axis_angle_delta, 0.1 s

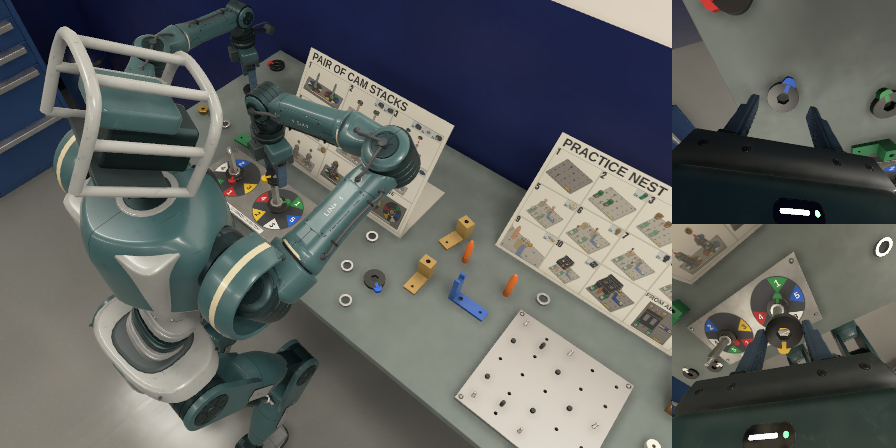R 324 25 158, 0 -1 -100, -31 -95 1, 49. L 605 430 47, -1 -1 -100, -44 -90 1, 67. Base. Camera -177 -596 1038, 44 39 -81, 66 -75 0

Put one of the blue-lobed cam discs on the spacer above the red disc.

right position: 0.1 1.4 -0.7; rotation: 0.45 -0.80 0.40 0.5; gripper: 3.9
left position: 0.1 -0.1 -0.1; rotation: 0.55 -0.76 -0.33 0.4
base: 0.0 0.0 0.0
